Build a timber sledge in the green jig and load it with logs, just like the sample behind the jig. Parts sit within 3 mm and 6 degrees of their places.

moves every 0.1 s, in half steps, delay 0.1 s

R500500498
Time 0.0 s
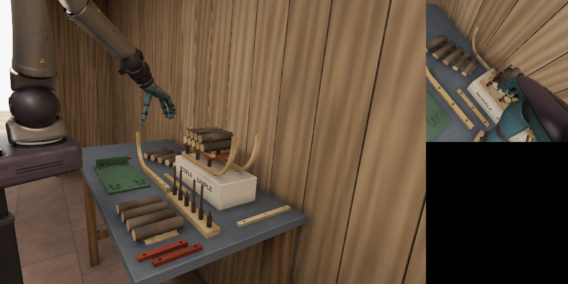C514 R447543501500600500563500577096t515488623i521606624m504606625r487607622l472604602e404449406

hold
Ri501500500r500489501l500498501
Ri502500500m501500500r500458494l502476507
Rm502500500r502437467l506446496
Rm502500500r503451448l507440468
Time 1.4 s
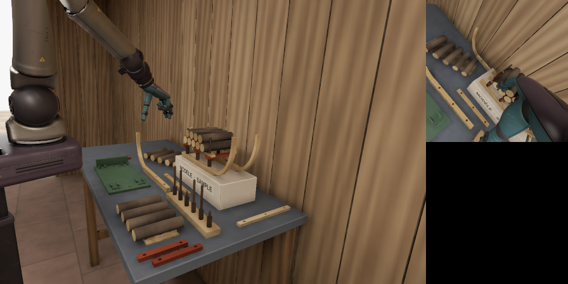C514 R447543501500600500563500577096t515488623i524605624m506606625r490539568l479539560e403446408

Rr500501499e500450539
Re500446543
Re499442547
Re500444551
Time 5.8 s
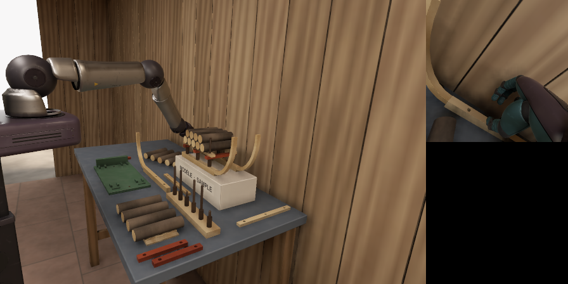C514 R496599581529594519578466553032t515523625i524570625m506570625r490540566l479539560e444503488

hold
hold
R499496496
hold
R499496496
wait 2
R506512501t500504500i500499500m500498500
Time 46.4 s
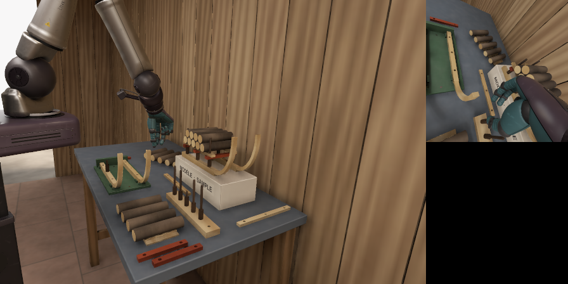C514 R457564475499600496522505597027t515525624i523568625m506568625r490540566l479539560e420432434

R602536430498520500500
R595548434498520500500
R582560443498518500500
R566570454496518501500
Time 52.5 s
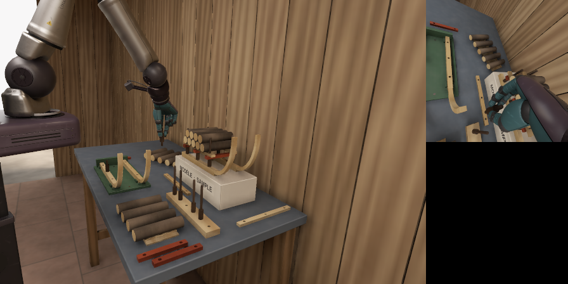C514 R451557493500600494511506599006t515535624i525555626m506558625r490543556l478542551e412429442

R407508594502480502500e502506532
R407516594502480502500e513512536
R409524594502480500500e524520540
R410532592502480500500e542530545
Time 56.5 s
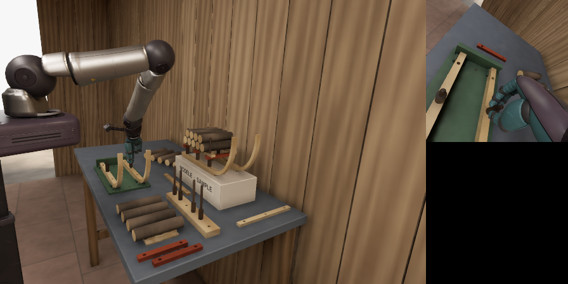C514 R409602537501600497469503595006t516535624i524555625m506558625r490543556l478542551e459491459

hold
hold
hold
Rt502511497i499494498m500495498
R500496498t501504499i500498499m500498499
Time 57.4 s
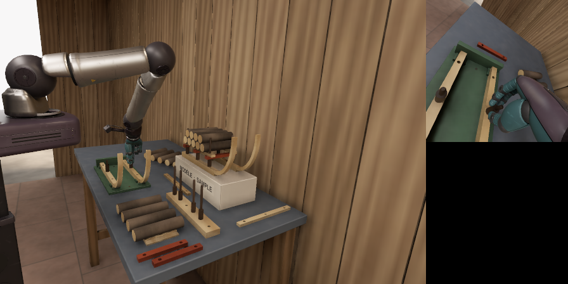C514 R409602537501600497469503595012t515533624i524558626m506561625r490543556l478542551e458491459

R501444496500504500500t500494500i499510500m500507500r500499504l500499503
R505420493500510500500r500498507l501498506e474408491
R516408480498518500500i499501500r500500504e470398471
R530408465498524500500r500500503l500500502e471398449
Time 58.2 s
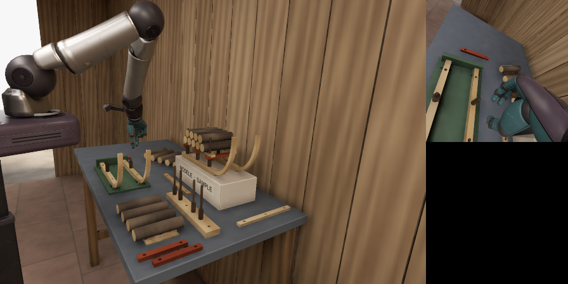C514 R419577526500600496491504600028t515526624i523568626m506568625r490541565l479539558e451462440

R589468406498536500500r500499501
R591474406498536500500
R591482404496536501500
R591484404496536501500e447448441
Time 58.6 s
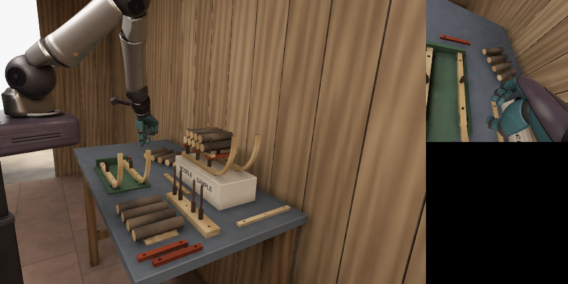C514 R436571510499600495514505599027t515526624i523568626m507568625r490540566l478539559e444453423

R591486406498536500500e444448456
R593486404498536500500e442448473
R593488404498536500500e442448495
R593490404498536498500e448452517
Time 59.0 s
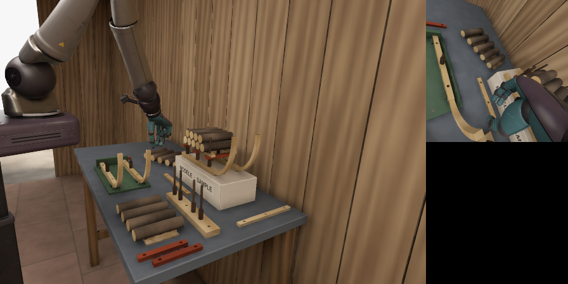C514 R452569493497600494536507593027t515526624i523568626m507568625r490540566l478539559e434444417

R591498406498536500500
R590510410498536500500e490492500
R578528421496532501500e524536446
R562544434496528501500e546574393
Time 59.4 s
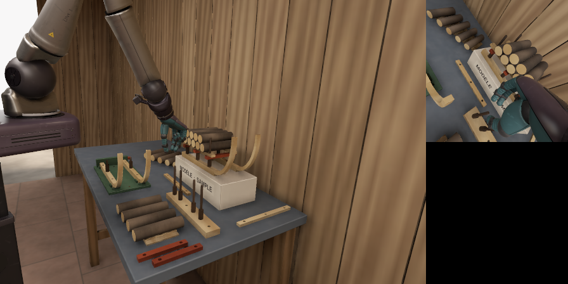C514 R468570476495600494555507583027t515526624i523568626m507568625r490540566l478539559e431442417

R540550455498524500500e552598371
R523544475500518500500e543598387
R510528490e525566430
hold
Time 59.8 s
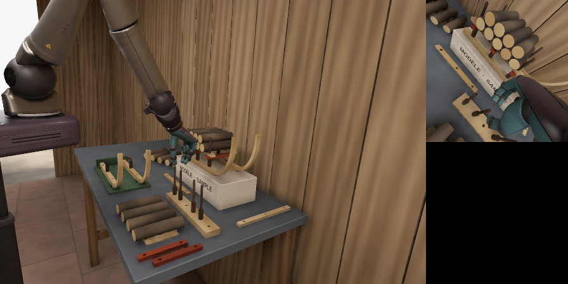C514 R475578469493600494566509575027t515526624i523568626m507568625r490540566l478539559e439457398

R498502500500502498500
hold
hold
hold
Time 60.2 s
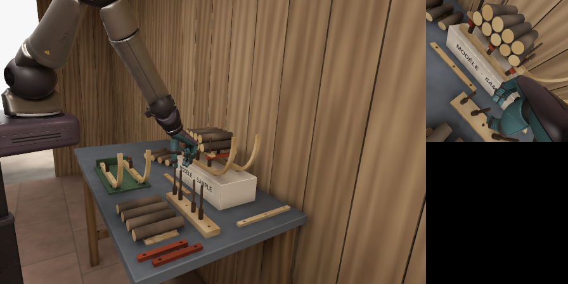C514 R476579469494600494567509574027t515526624i523568626m507568625r490540566l478539559e439459396

hold
hold
R496500501
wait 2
R498498500
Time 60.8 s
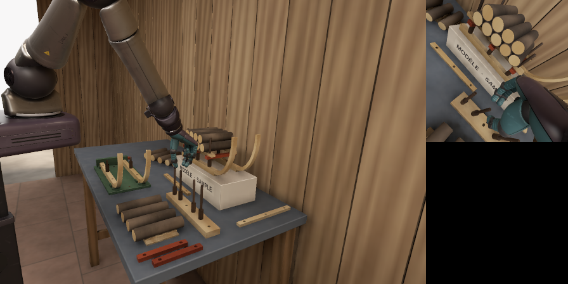C514 R475579469494600494567509574027t515526624i523568626m507568625r490540566l478539559e439459396

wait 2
R498518500t500503500i500498500m499499500
R498540502t500508499i500496499m499496499r500500499l501500499
R498570502t500503500i500498500m500498500r500500501l501500500
R500588500500500500500t500498500m501500500r500500501
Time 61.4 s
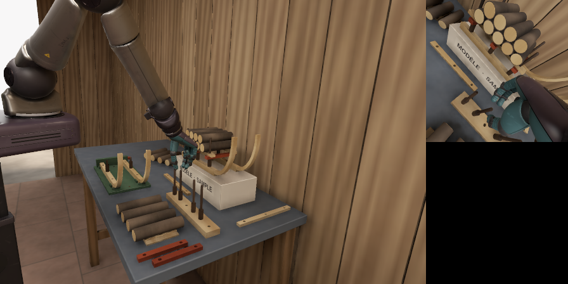C514 R475584469494600494567509574020t515530624i523566625m506565625r490540565l479539559e443468392

R500596500m500502501l500500501
R498590500
R498572500
R496554501
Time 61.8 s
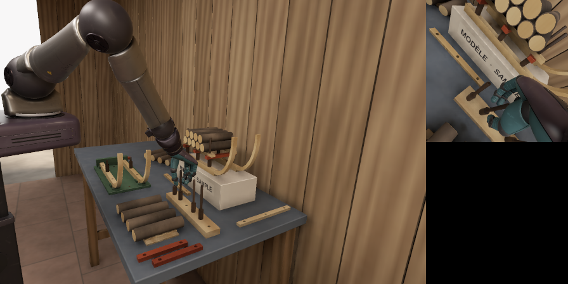C514 R476600469494600494567509574024t515527624i524566626m506567626r490540566l479539560e448488386

R498530500
hold
hold
hold
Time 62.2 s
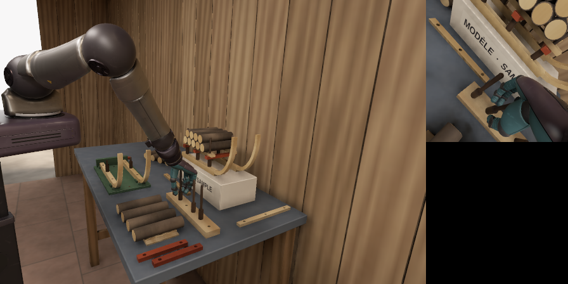C514 R476606469494600494567509574024t515527624i524566626m506567626r490540566l479539560e449493385

Rt500504501i500495500m500494500
hold
Rt500505500i500494500m500494500
Rt500506500i500494500m500494500
Rt500506500i500494500m500494500
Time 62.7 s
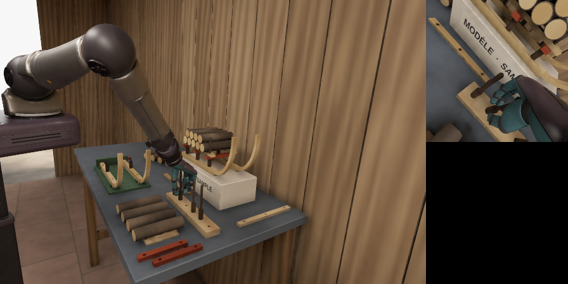C514 R476606469494600494567509574013t515532625i524560626m506560626r490540566l479539560e449493385

Rt500503500i500494500m500494500
Rt500505498i500498499m500498498
R498500498t500511496i499496498m500496497r500500498l500500498
Rt501517494i498495497m500494496r500500497
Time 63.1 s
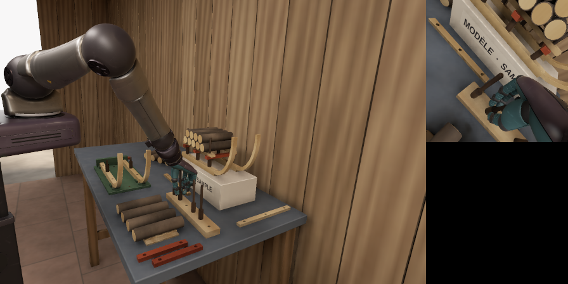C514 R476605469494600494567509574009t515533625i524557626m506557626r490540566l479539560e449493385

Ri498493497m500493496r500500497l501500497
R498496500t501514495m500492496r500500497
R498484500r500500497l501501498
R498470500r500500497l500500498
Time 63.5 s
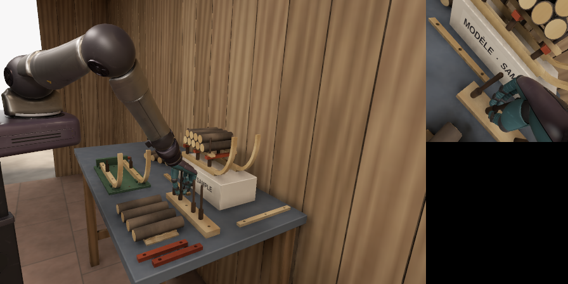C514 R476605469494600494567509574007t516535624i524557625m507558625r490540562l479539556e449492385

R498454500500498500500r500500497l500500498
R494442501500496500500e490422522
R493424504500490500500r500501497l500501498
R489410506500486500500
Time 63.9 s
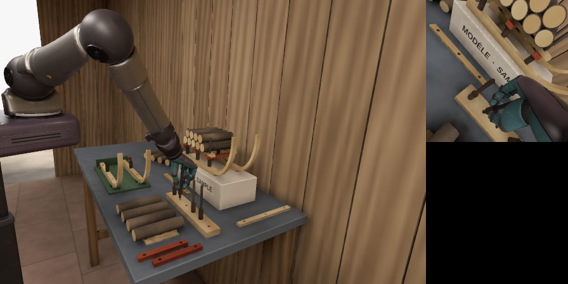C514 R475597469494600494566509575007t516535624i524557625m507558625r490540559l479540554e447480389

R482398512500482500500
R473396518500480500500r499501499l500501498
R462400526500480500500e426342627
R454408534502482498500e413356646
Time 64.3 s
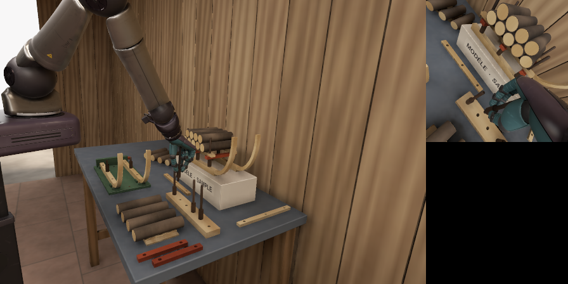C514 R472580471495600493557509582007t516535624i524557625m507558625r490541557l478541552e438453404

R443414542502482498500t501513496r500501499e404378640
R429418551502480500500e402400620
R417436554500480502500e413432583
R410446559500478500500
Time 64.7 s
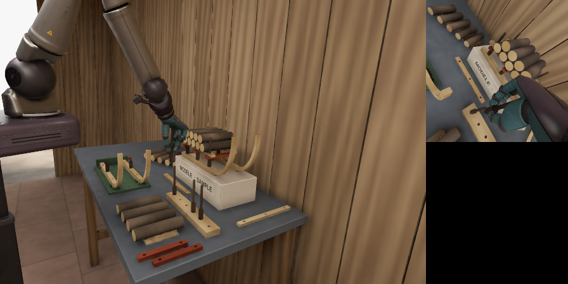C514 R462565479497600493547507588007t516535624i524557625m507558625r490542556l478541551e422434426

R403458565502478500500
R397466568502476500500
R396476570502476500500
R394484572500476500500e479490518
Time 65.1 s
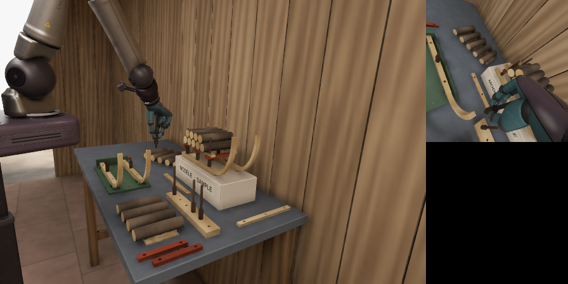C514 R445557491498600493534507594007t516535624i524557625m507558625r490542556l478541551e411428432

R394492572500476500500e507502507
R392500573502476502500e551522488
R394504572502478502500e588544480
R396504572502478500500
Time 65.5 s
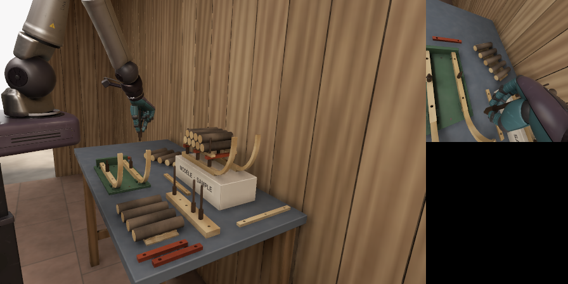C514 R426557505500600493520507598007t516535624i524557625m507558625r490542556l478541551e417431432

R396508572502478500500
R395512574502476500500
R395520574502476500500
R396528572502476500500
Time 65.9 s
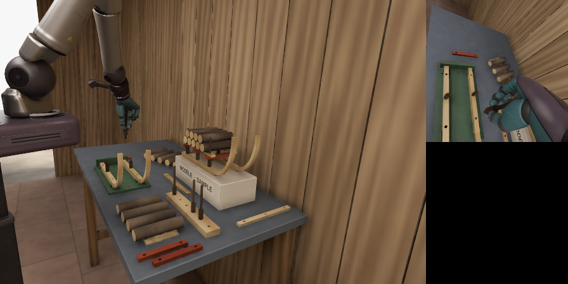C514 R408558518501600494506506600007t516535624i524557625m507558625r490542556l478541551e432441441

R397538568502476502500
R401546567504478501500
R408556561504478499500
R415566556502478500500
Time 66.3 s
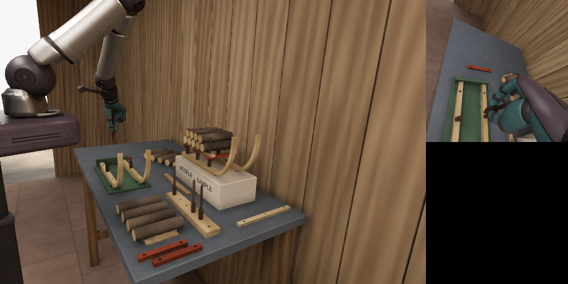C514 R390566531501600495492505600007t516535624i524557625m507558625r490542556l478541551e440456461

R428580547502478500500
R439590539502478500500
R457596527502480500500
R471594516502482500500
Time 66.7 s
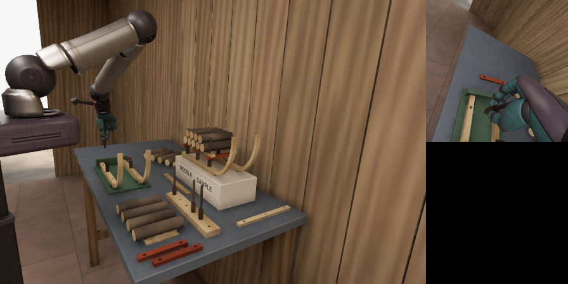C514 R377580540502600496478505597007t516535624i524557625m507558625r490542556l478541551e442474479

R485580507502484502500
R492560502502488502500
R498532498
hold
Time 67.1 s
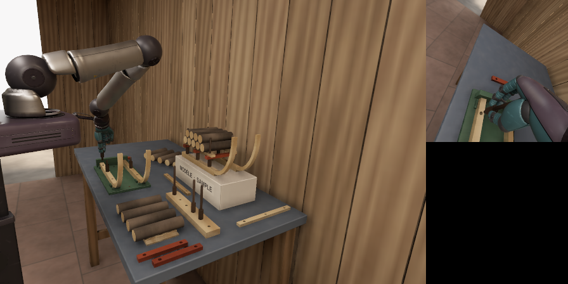C514 R374594542502600497469504595007t516535624i524557625m507558625r490542556l478541551e445487484

R500502498
hold
hold
hold
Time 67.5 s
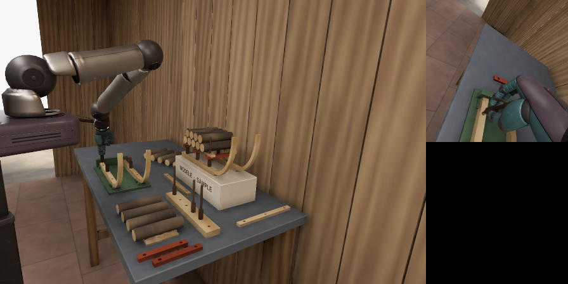C514 R374595542502600497469504595007t516535624i524557625m507558625r490542556l478541551e445488484

hold
R501498496
R503498495
hold
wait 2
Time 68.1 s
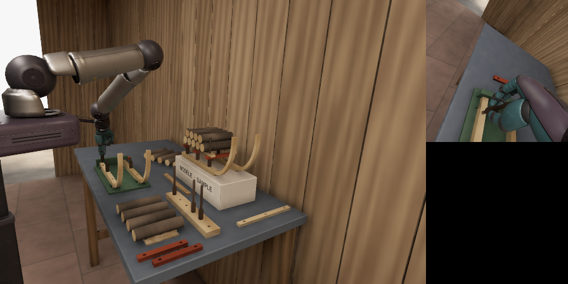C514 R374595542502600497469504595007t516535624i524557625m507558625r490542556l478541551e445488483

hold
R502500498
R502504498502500498500
R502506498
R500508498502500500500
R500510498502500500500
R502510498
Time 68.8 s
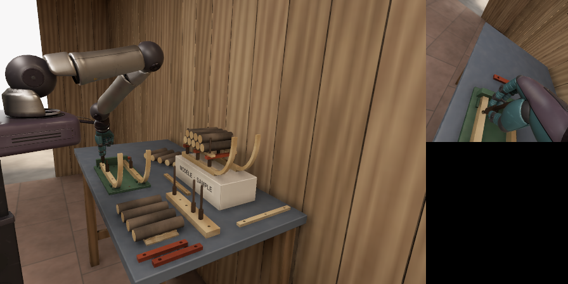C514 R375596542503600498469503595007t516535624i524557625m507558625r490542556l478541551e446490483

R502510498
R500510498
R500512498
R500510498
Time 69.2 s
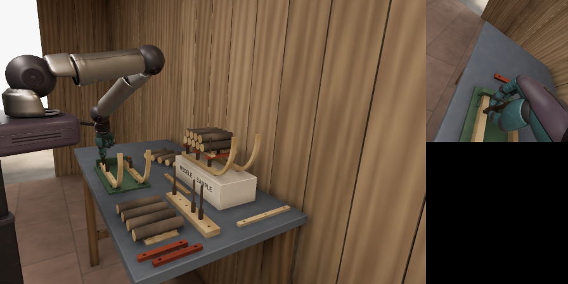C514 R375599542503600498469503595007t516535624i524557625m507558625r490542556l478541551e446493484

R500510498
R499510496e499508504
R499512496
R499510496
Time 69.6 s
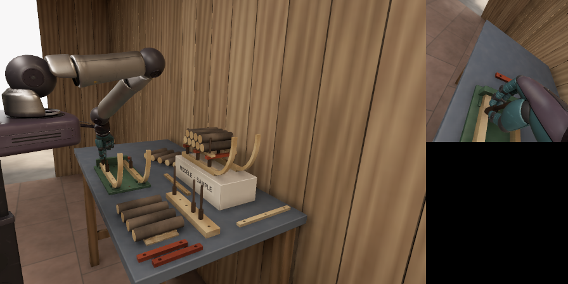C514 R375601542503600498469503595007t516535624i524557625m507558625r490542556l478541551e446494484

hold
R502502498
hold
hold
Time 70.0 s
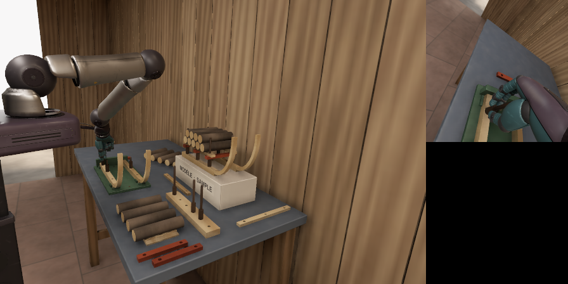C514 R375602542503600498469503595007t516535624i524557625m507558625r490542556l478541551e446495484

hold
Rt500507498i500497499m499495498
R500496498t499500500i500499500m500499500
R500494498t500498500i500502500m500502500
R500492498t500496500i500504500m501504500
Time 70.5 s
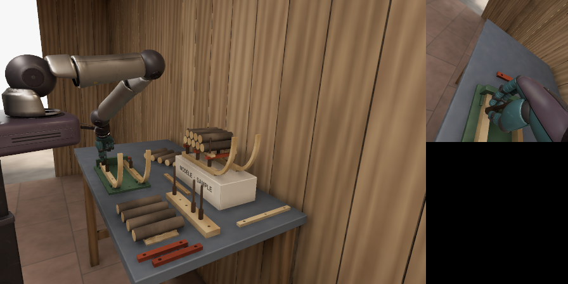C514 R375602542503600498469503595009t516534624i524557626m507558626r490542556l478541551e446495484

R500484498t500492500i500511500m500510500r500499502l500499501
R499470496t500492500m500509500r500497503l501497503
R499444496t500496500m499505500r500499506l500498505
R499420496i500501500r500500504
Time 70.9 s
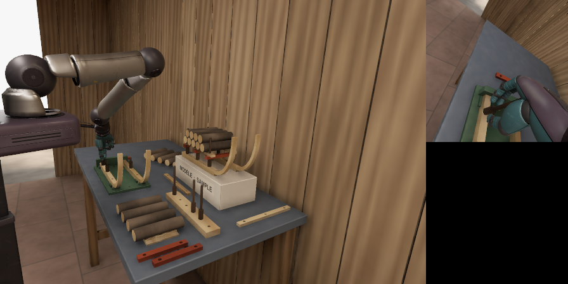C514 R375598542503600498469503595027t515526624i524567626m507568626r490540559l479539553e446490484

R500398498r500500503l500500502e473384477
R502390498500502500500r500500502l501500502e463370469
R511396492500508500500r500500502
R525412481498518500500r500500502l501500502
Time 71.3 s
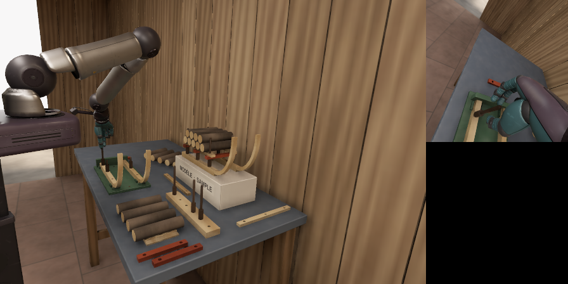C514 R375581542503600498470502595027t516526624i524568626m506568626r490540563l479539557e440469478

R550432463498528500500r500500502l500500502
R576446450498534500500r500500502
R595464436498536500500l500500501
R604478430498538500500
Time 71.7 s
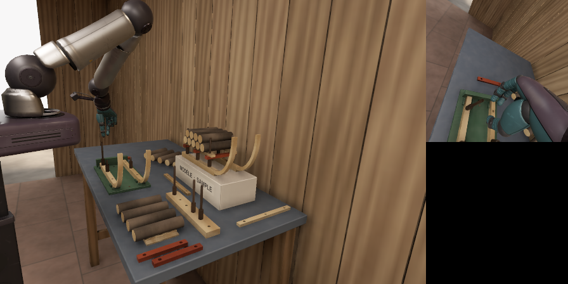C514 R385569536502600497486503599027t516526624i524568626m506568626r490540566l479539559e440457463

R606490428498540500500
R608494427498540500500
R608496427498540500500e502476400
R607496425498538500500e495474403
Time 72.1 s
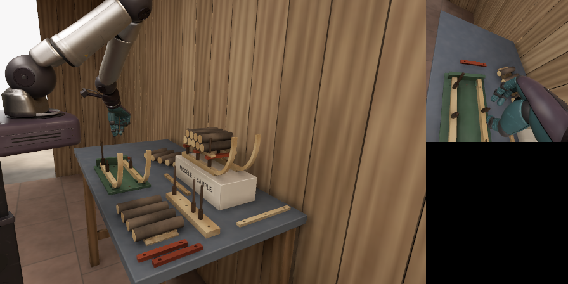C514 R404567523501600496511504599027t516526624i524568626m506568626r490540566l479539559e443453445

R607498425498538500500e487476407
R608498427498540500500
R608498427498540500500
R606496428498540502500
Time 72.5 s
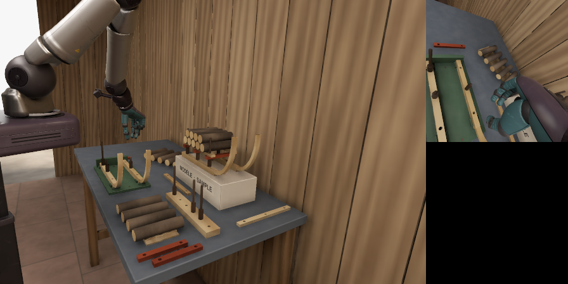C514 R423567510499600495534505594027t516526624i524568626m506568626r490540566l479539559e441449428

R608496427498538500500
R608498427498538500500
R608500427498540500500
R608502427498540500500e478488462
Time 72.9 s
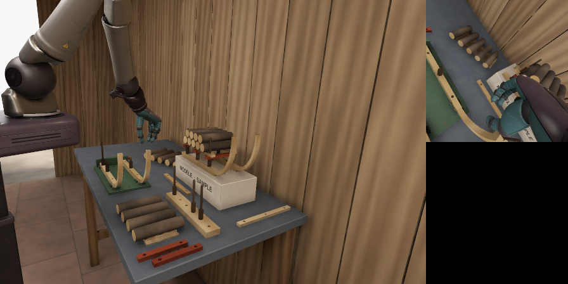C514 R442566497497600494556507583027t516526624i524568626m506568626r490540566l479539559e436446416

R606512428498540502500e489498467
R600522431498538502500e506516470
R586540442500536500500e530540467
R568552454500532500500e544558467
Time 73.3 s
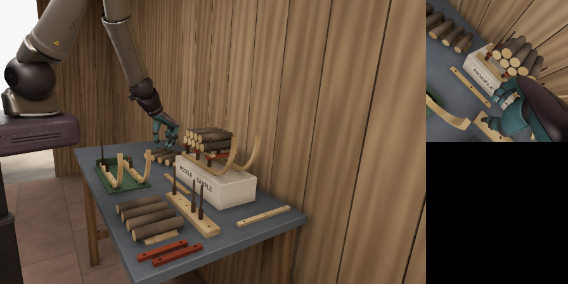C514 R461569485494600495574508567027t516526624i524568626m506568626r490540566l479539559e436448410

R545556469500526500500e547564472
R523548483500518500500e541558480
R507530493500510498500e526540489
Re513520495
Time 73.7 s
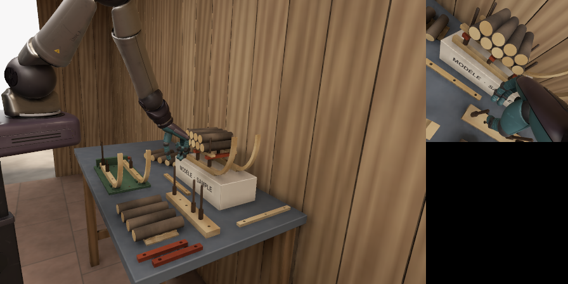C514 R469578479492600496583508555027t516526624i524568626m506568626r490540566l479539559e443458406

hold
hold
hold
hold
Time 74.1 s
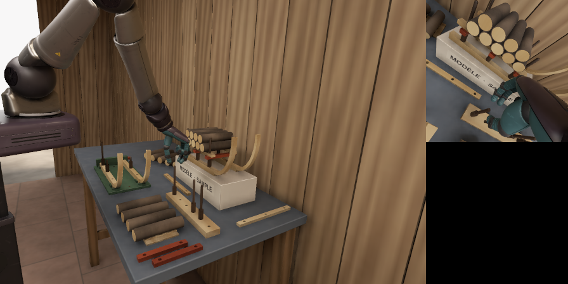C514 R469579479493600496584508554027t516526624i524568626m506568626r490540566l479539559e444459406

hold
hold
R496500501
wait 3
R498516500t500501500i499499500m500499500
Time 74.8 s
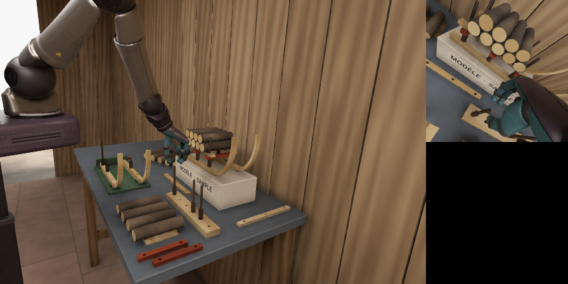C514 R469579479493600496584508554027t516526624i524568626m506568626r490540566l479539559e444459406

R498538500498500502500t500505499i499497499m500497499r500500499
R498570498t499500500i500499500m500499500r500500501
R498590498t499500500m500499500r500500501
R498596498500502500500
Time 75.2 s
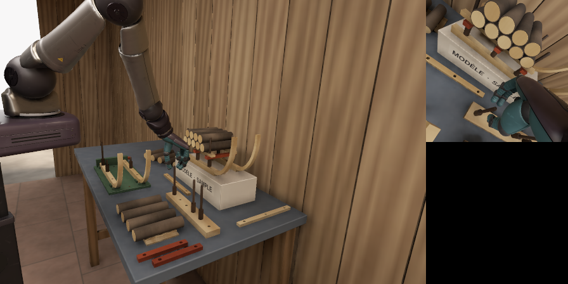C514 R469590479492600495584509554024t515527624i524566625m506567625r490540566l479539559e451471405

R498590498
R498572500
R498554500
R498530500
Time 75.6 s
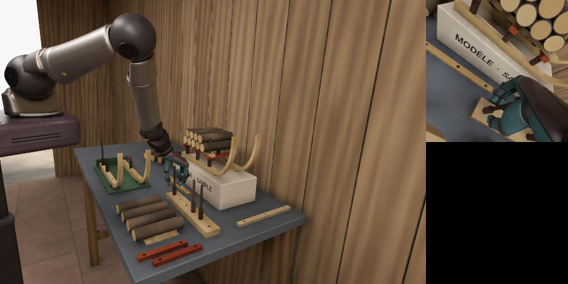C514 R469604480492600495584510553024t515527624i524566626m506566625r490540567l479539559e456487403

hold
hold
hold
Rt500504500i500494500m500495500
hold
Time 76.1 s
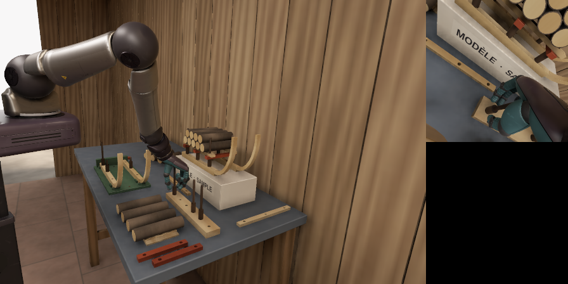C514 R469606480492600495584509553024t515527624i524566626m506566625r490540567l479539559e457489403

Rt500504500i500494500m500495500
Rt500504500i500494500m500495500
Rt500504500i500494500m500495500
Rt500504500i500494500m500494500
